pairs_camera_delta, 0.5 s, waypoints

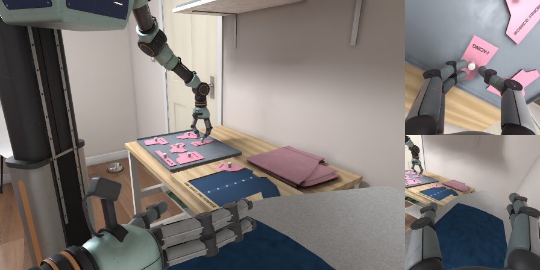R -10 102 352, 64 -17 75, 74 -11 -66, 126, tips 0 -75 146, 12 74 147, -12 74 147. L -5 0 1370, 2 96 29, -89 -12 44, 20, tips 0 19 145, 12 -17 146, -12 -18 147. Base. Camera 457, -1 -95 -30

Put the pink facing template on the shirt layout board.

R: position x=+0 y=+0 z=-1 | L: position x=+0 y=+19 z=+5 rotation rx=+0.3 ry=+0.2 rz=+0.0 grip=-1 thumb thumb_x=+0 thumb_y=+1 thumb_z=+0 index index_x=+0 index_y=+0 index_z=+0 middle middle_x=+0 middle_y=+1 middle_z=+0 | base forward=+0 left=+0 turn_left=+0.0
